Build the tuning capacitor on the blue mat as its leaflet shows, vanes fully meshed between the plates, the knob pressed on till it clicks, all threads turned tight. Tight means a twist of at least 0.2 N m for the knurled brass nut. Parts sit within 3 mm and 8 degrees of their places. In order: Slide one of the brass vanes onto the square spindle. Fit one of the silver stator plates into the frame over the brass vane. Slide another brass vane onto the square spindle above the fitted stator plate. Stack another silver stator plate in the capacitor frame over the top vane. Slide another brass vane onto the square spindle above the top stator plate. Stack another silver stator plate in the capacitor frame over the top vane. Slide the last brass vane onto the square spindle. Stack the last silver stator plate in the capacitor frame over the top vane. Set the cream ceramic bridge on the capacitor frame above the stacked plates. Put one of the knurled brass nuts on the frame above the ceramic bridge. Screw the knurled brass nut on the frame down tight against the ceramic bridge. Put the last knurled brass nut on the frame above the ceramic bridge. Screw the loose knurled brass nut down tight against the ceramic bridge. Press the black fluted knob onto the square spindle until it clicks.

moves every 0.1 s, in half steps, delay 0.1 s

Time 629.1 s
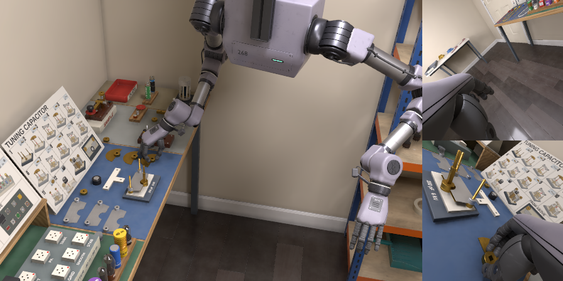C534 R452785641496600499406496466019t515530624i522564625m505563625r489541559l473538554e513700713 L620758513500600500544500590096t515512623i526395624m505394625r484394622l460398603e679674591

R499442485500496500500
R496422470
R494416445500496500500r500501499l500501498
R494422427500496500500
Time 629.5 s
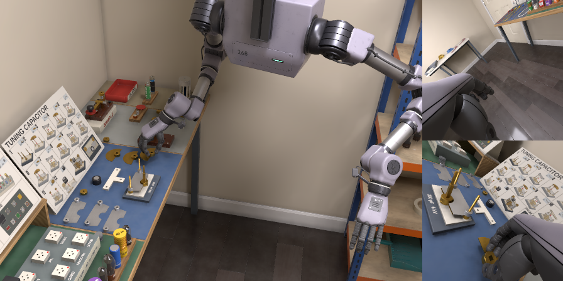C534 R451774638496600499407496464019t515530624i522564625m505563625r488542557l473539553e513698715 L620758513500600500544500590096t515512623i526395624m505394625r484394622l460398603e679674591

R494426417500496500500
R496430417502496500500
R493438410502496500500
R493452404500496500500
